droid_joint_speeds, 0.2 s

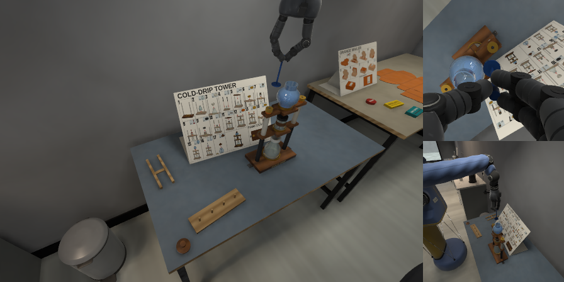R joints 141 44 -129 97 -83 34 71, 757 -382 538, 5 4 -100, 46 89 6, 1, tips 0 -13 176, 15 6 176, -15 15 179. Torso joints 674. Base. Head -10 43. Camera 137 -22 775, 72 -13 -69, -18 -98 0

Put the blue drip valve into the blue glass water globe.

[0.39, -0.10, -0.64, -0.23, 0.21, 0.27, -0.33, 1.00, 0.000, 0.000, 0.000, 0.000, 0.000, 0.000, 0.000, 0.000, 0.000, -0.002, 0.000, 0.000, 0.00, 0.00, 0.00]
